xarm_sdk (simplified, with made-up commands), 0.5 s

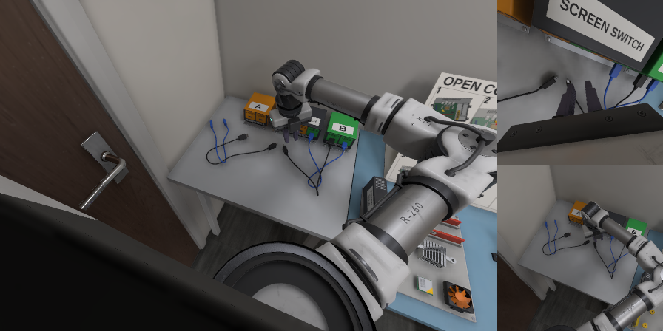R 740 80 54, 11 -15 -98, 56 -81 19, 19. Camera 238 27 574, 54 22 -81, 37 -93 0
arm.set_servo_cartesian([740.4, 80.5, 53.6, 169.1, -0.1, 34.6])
arm.set_gripper_position(150)

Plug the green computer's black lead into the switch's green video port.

arm.set_servo_cartesian([715.5, 97.0, 33.6, 162.9, -0.1, 34.7])
